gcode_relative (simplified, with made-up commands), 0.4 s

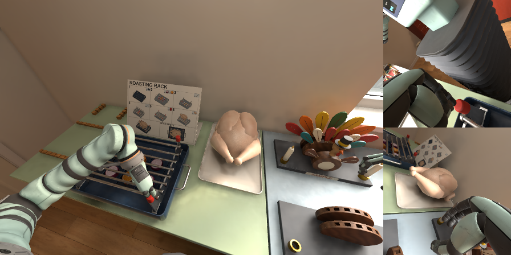R 445 -368 250, -5 19 -98, 77 64 9, 36, tips 12 15 104, 18 64 105, 3 64 105. L 290 224 154, 0 1 -100, 49 87 1, 0, tips 18 -37 67, 15 -40 104, 5 -37 63. Base. Head 16 37. Camera 135 23 627, 70 22 -68, 27 -96 -3

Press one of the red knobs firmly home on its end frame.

T1 G91 G1 X-0.9 Y-1.1 Z0.0 A0.0 B0.0 C0.0 S35.1
T2 G91 G1 X-0.9 Y-3.2 Z-21.0 A-0.2 B-0.1 C-0.6 S0.0
T2 M100 (index) -0.9 -2.3 -0.2
